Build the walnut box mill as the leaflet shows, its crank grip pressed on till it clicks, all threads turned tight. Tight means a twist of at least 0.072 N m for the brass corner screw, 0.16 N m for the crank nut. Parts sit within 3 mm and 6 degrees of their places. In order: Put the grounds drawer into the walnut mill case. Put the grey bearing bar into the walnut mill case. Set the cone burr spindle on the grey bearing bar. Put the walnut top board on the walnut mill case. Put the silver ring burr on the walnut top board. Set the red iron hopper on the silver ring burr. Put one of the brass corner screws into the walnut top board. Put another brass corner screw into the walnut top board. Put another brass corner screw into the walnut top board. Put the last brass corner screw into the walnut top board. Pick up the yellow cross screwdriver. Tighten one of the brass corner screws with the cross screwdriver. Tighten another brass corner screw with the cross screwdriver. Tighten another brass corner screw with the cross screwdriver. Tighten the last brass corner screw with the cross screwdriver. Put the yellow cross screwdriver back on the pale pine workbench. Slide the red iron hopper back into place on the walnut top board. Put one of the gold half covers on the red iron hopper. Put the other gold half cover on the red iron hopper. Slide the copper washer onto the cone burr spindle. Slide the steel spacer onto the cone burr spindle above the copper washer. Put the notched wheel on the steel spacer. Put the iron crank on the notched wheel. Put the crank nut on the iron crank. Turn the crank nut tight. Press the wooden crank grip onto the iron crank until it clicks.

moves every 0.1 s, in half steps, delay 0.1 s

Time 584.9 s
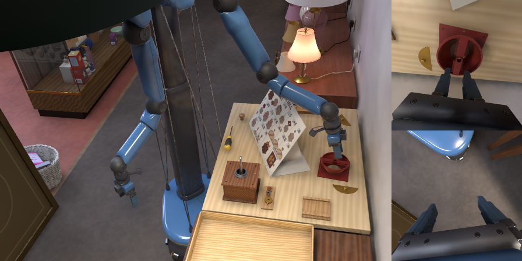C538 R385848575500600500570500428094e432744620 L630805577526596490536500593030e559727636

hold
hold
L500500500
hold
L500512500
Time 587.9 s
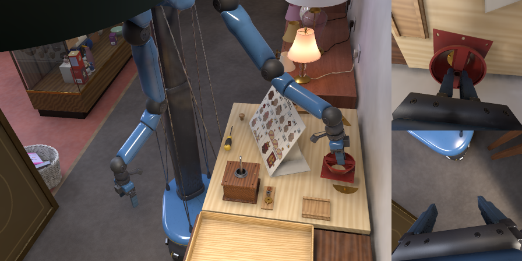C538 R385848575500600500570500428094e432744620 L621791551525596491536499593019e559714617

L418462446500498500500
L414468454
L410470458
L406472465500500500500
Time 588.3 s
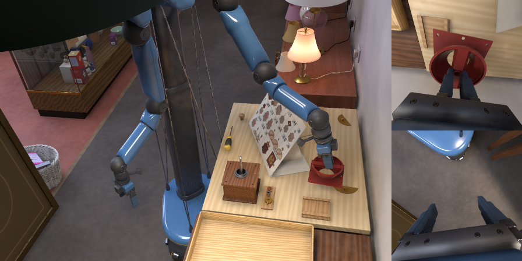C538 R385848575500600500570500428094e432744620 L603783539525596492535499594019e550715614

L403472473500498498500
L403472483
L400474493500498500500
L404472505500496500500
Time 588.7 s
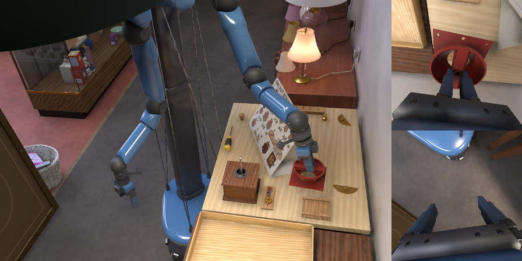C538 R385848575500600500570500428094e432744620 L582777534526596492534498594019e539720614

L411472518500494500500
L439476529
L465482530500498500500
L485490519500498500500
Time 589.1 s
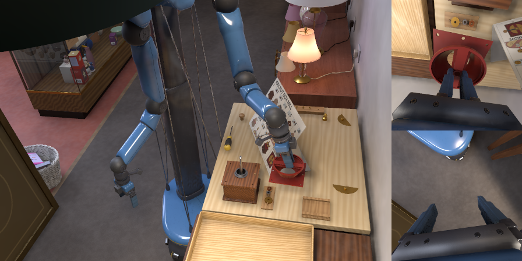C538 R385848575500600500570500428094e432744620 L565772538527596493531498595019e532726620

L498496508
hold
hold
B499499500
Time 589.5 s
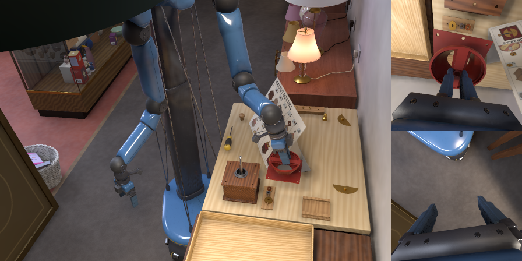C538 R385848575500600500570500428094e432744620 L565772539527596493530498595019e531727621

B491497500
B478492500
B465488501
B459486501
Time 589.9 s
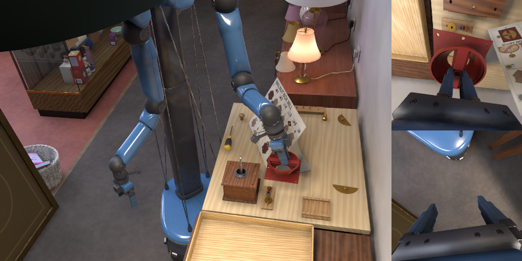C538 R381848578499600500570501428094e425744626 L561773542526596494530498595019e524727626

B460487501
B469490501
B483494501
hold
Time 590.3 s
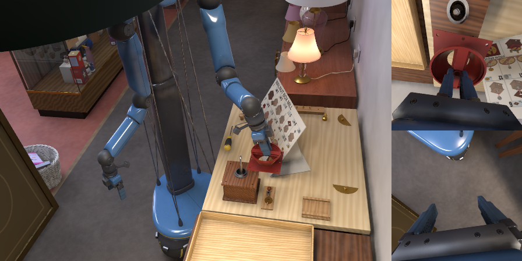C538 R366848590501600499570499429094e414744636 L545770556528596493530499595019e513727636

hold
hold
hold
hold
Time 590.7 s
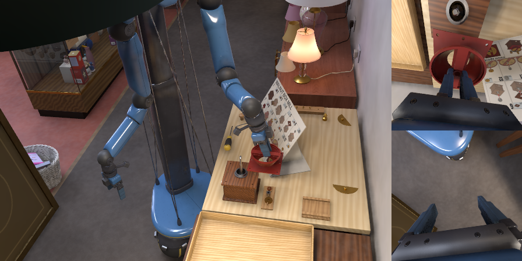C538 R368848588499600500570501429094e415744635 L549773553526596494530498595019e514727635

hold
hold
hold
hold
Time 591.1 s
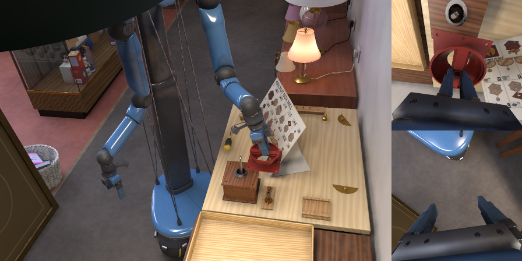C538 R367848590500600500570500429094e414744635 L546771555527596493530498595019e513727636

L504498498
L498474502
L490446503498498500500
L478422505
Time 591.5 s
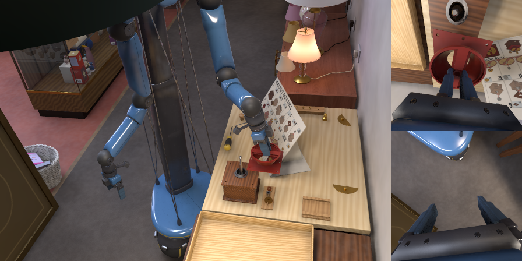C538 R368848589500600500570500429094e414744635 L547768554527596494530498595019e514726635

L464416506498498500500
L442434505498496500500
L422462504
L412494505500496500500
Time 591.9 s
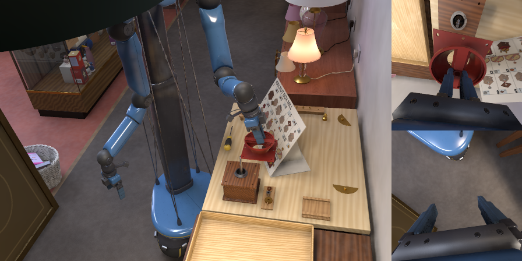C538 R367848589500600500570500429094e414744635 L537753555527596493527500596019e509726634

L415522508500496500500
L442544507
L474554505
L494558504
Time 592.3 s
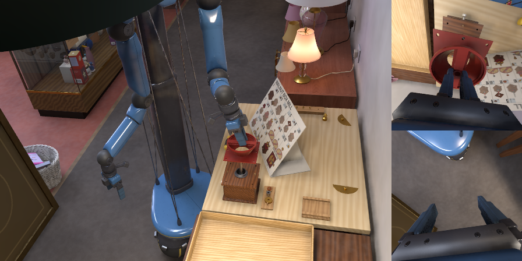C538 R367848589500600500570500429094e414744635 L522760556527596493526500597019e503729637

L500556502
L500542500
L498526502
L496510502498500500500
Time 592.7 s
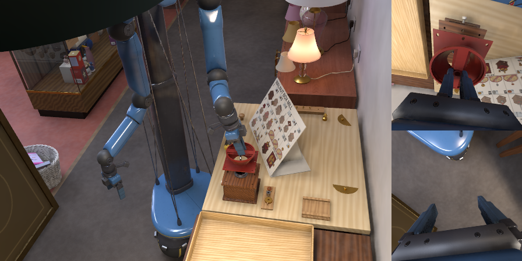C538 R367848589500600500570500429094e414744635 L522771556527596493526500597019e503730639

hold
hold
hold
hold
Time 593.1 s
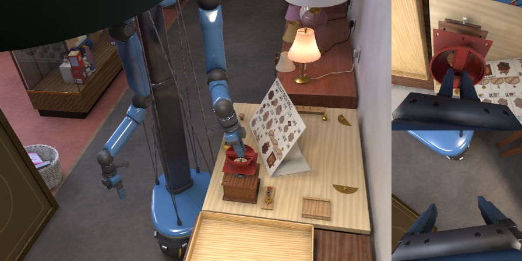C538 R367848589500600500570500429094e414744635 L522772557527596492526500597019e503730640

hold
L500496502
hold
hold
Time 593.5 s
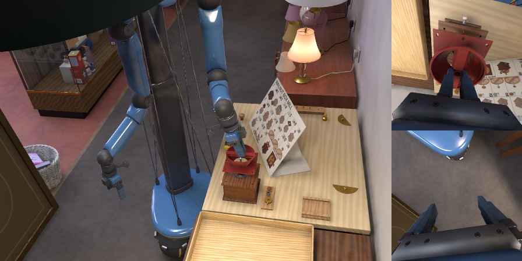C538 R367848589500600500570500429094e414744635 L522772557527596492526500597019e503731640

hold
hold
L500500502
L500504502
L498508500
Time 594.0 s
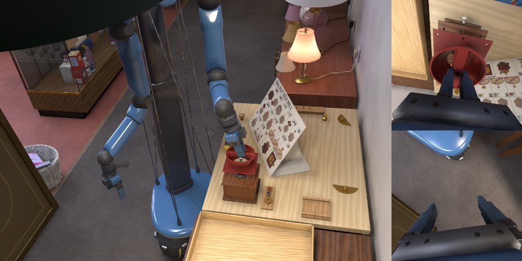C538 R367848589500600500570500429094e414744635 L522773557527596492526500597019e503731640

L498508500
L498508502
L500508502
L500508502
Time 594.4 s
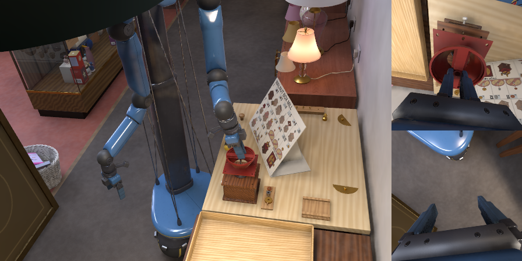C538 R367848589500600500570500429094e414744635 L522775557527596492526500597019e503731640

L498508502
L498508502
L498508500
L500508500
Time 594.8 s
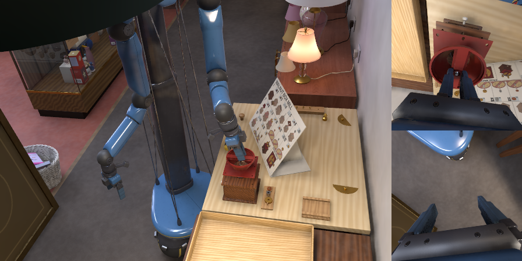C538 R367848589500600500570500429094e414744635 L522778557527596492525500597019e503731641

L500506502
L500506502
L498508502
L498508500
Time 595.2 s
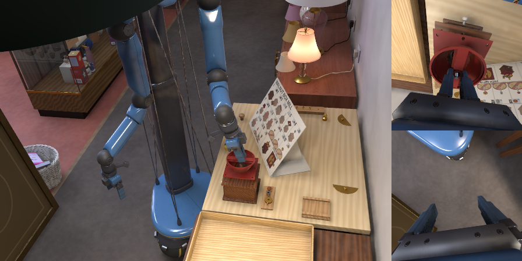C538 R367848589500600500570500429094e414744635 L522780557527596492525501597019e503731641

L498508502
L500508500
L500508500
L500508500
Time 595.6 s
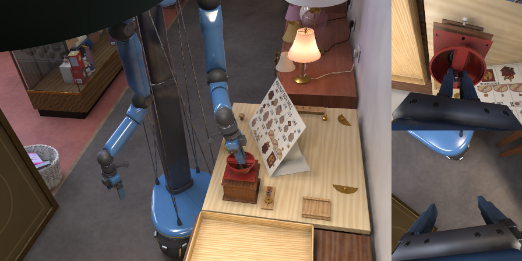C538 R367848589500600500570500429094e414744635 L522783556527596492526500597019e503731641

L498508502
L498508502
L498508502
L500508502
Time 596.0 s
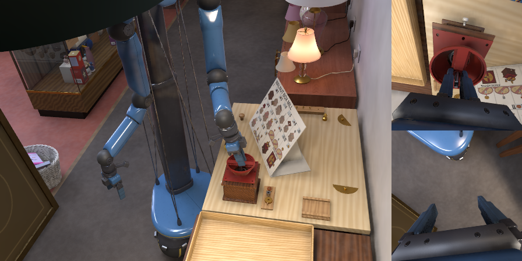C538 R367848589500600500570500429094e414744635 L522785557527596492526501597019e503731641

L500508502
L498508502
L498508500
L500506500
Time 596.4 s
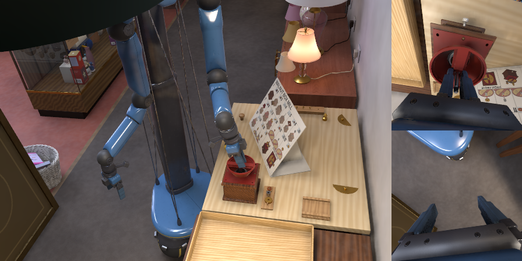C538 R367848589500600500570500429094e414744635 L522788557527596492525500597019e503731641

L500504502
hold
L498500502
hold
L500498502
hold
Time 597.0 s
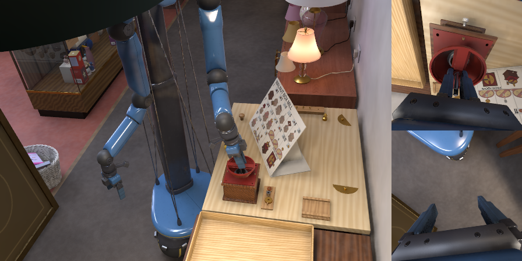C538 R367848589500600500570500429094e414744635 L522789557527596493526500597019e503731641

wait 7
L500500502500500500510
hold
hold
hold
hold
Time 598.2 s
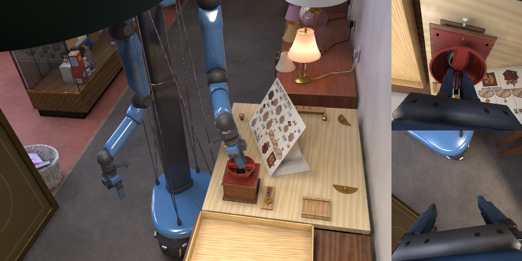C538 R367848589500600500570500429094e414744635 L522788557527596493526500597029e503731641

hold
L500498500
L498486500
L498470500
